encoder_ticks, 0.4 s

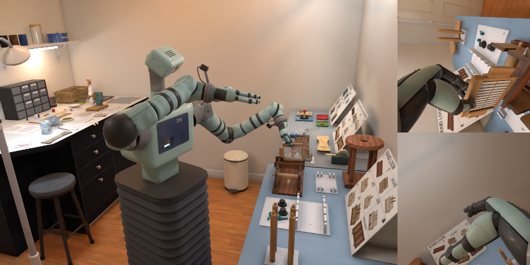R joints 101 61 -55 129 -151 77 -43, 421 15 583, 31 92 -22, 94 -34 -7, 81, tips 13 -10 103, 18 89 104, 3 90 105. L joints -2 45 44 100 118 -109 -62, 367 537 219, 58 20 -79, -34 94 -1, 7, tips 12 -26 105, 20 -46 106, 5 -47 105. Torso joints 337. Base. Camera 948 -880 818, -61 73 -33, 78 62 -6
3194,2746,1426,3520,327,2925,1564,81,13,-10,103,18,89,104,3,90,105,2021,2555,2545,3186,3389,812,1342,7,12,-26,105,20,-46,106,5,-47,105,337,0,0,2048

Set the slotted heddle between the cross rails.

3193,2747,1426,3519,327,2924,1563,81,13,-10,103,18,89,104,3,90,105,1981,2558,2593,3134,3428,789,1272,0,15,-38,101,18,-38,103,5,-43,103,337,0,0,2048
